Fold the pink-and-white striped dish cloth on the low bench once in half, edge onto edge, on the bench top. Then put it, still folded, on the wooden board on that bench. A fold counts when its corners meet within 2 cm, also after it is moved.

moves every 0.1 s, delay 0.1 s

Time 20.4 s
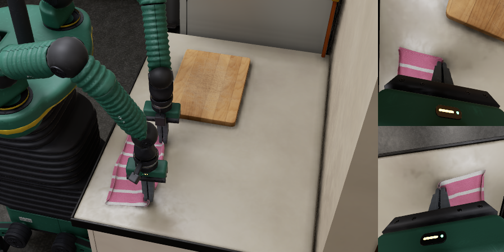C546 R470842505500600500401500512003e429706502 L478843565500600500599500489003e462713612

R483458506 L483457506e486469515
R484452508 L484451508e482466519
R486449510 L487447510e480466523
R490449514 L492446514e478468526
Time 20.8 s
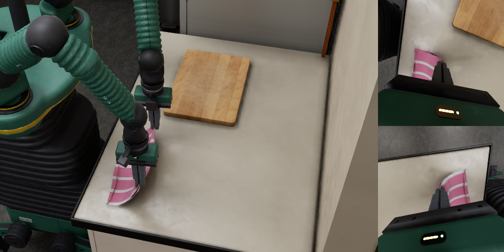C546 R464825507501600499401501512003e418693505 L472827567501600499599499489003e456700618

R495451519 L496448519e477471529
R501458530501500501500 L502455529
R506466540501501501500 L509463539501501501500
R511476548 L514474547500502501500
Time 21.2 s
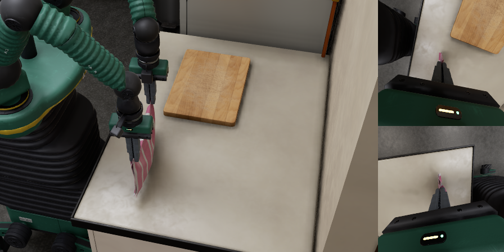C546 R462805515501600499401501512003e406681513 L470806575501600499599499489003e445686630

R513484552500502501500 L516484552500502501500
R514491553500502500500 L518491554500502500500
R515496553501502500500 L518496553501502500500
R515499553501502500500 L518498552501502500500
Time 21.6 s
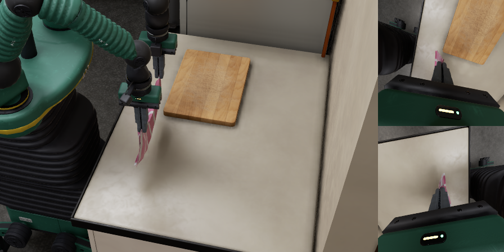C546 R467798536500600499401500514003e408679522 L477798596500600499599500486003e437681643

R514500553500502500500 L518500552e496503526
R514501553 L517501552500502500500e497505527
R513502552501502499500 L516502552e498506525
R513502552501502499500 L516502553501502499500e498507524
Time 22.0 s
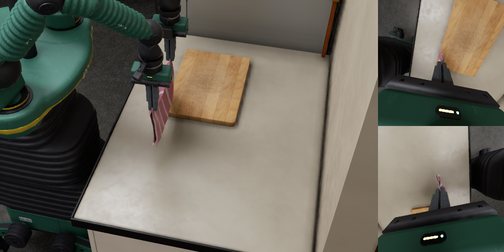C546 R473798556500600499401500517003e418683530 L484798615500600499599500484003e434682654

R513503552500502500500 L516502552501502499500
R512503553500502500500 L515503552501502500500
R511504552501502499500 L515504552501502500500
R511504549 L514504549
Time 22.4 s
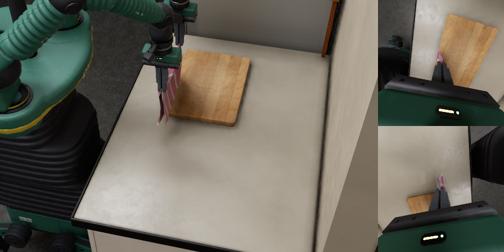C546 R479800581499600499402499520003e427690540 L492800641500600499598500480003e433685665

R510504546501501499500 L512503546501501499500
R508503538 L510503538
R506502529500501499500 L507502529500501499500
R502500515 L504500515
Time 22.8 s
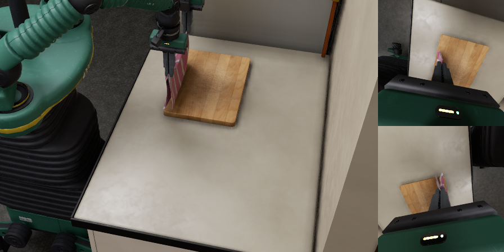C546 R484802601500600499402500522003e433699552 L498802661500600500598500478003e434690673

R499499504
R499498499 L499498499501500500500
R499498498501500500500
L499498499
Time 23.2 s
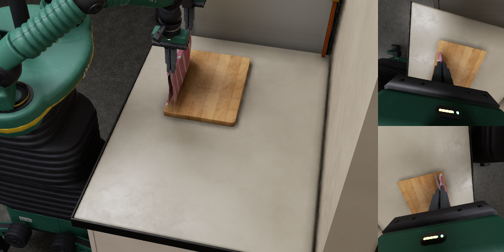C546 R485803606500600499403500523003e434701555 L499803665500600500597500478003e434691675

hold
hold
L498498498
hold
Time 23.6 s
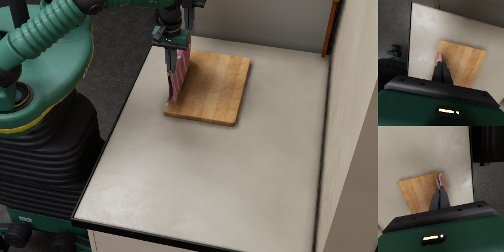C546 R485803605500600500403500523003e434701555 L499803665500600500597500478003e434691675

hold
hold
R498499499 L499498499
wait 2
R499498499
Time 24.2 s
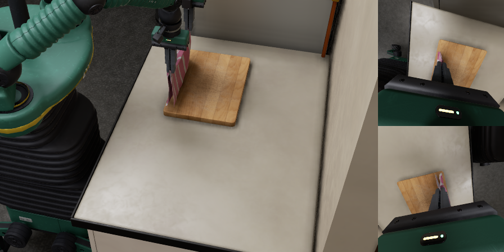C546 R485803605500600500403500523003e434701555 L499803665500600500597500478003e434691675

hold
hold
hold
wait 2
R509504497500500498500 L509504498500501498500
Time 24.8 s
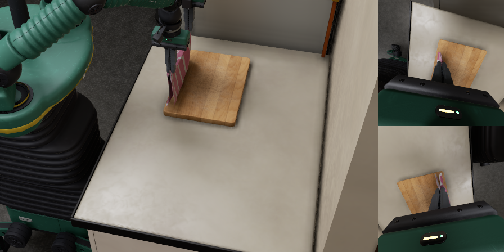C546 R485803605500600500403500523003e434701555 L499803664500600500597500478003e434691675

R520511496499500497500 L520510497499501497500
R529517495499500496500 L529516495499500495500
R534522494499500494500 L534521495499500494500
R535525493499500493500 L535525494499500493500e524527504
